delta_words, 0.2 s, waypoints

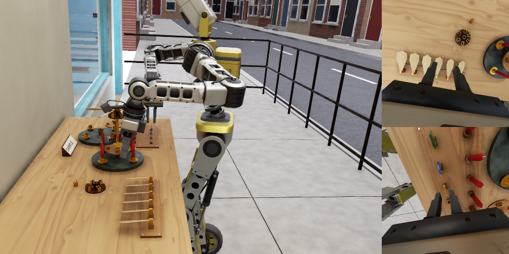R -167 527 1603, 0 100 0, -99 0 -11, 20. L -186 438 1006, -21 98 -2, -6 1 100, 40. Base. Camera 610, 2 33 95, 100 -5 0

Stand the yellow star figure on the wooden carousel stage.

R down 19 away 1 B500500500
